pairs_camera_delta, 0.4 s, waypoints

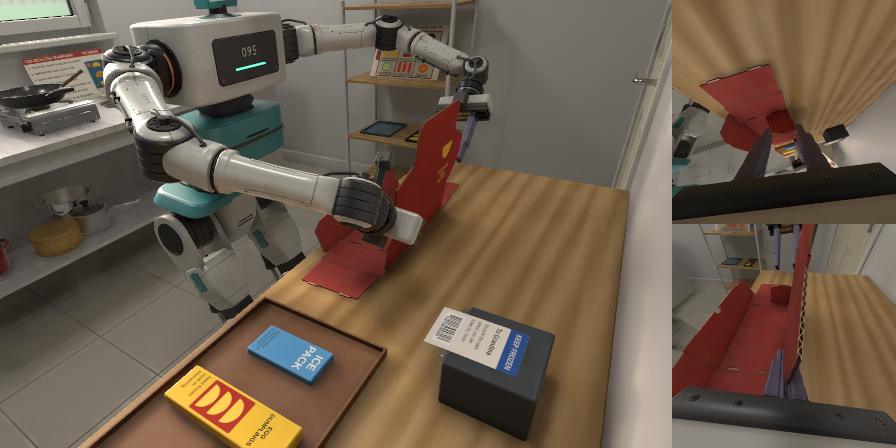R 132 18 812, 40 18 90, 84 32 -43, 2. L 277 -167 1022, -35 90 -27, 79 13 -61, 45. Base. Camera 480, -5 -87 -50

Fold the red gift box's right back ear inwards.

R: position x=+0 y=+0 z=+0 rotation rx=-0.1 ry=+0.0 rz=-0.1 grip=-2 | L: position x=-11 y=+32 z=-60 rotation rx=-3.3 ry=-12.3 rz=+14.0 | base forward=+0 left=+0 turn_left=+0.0
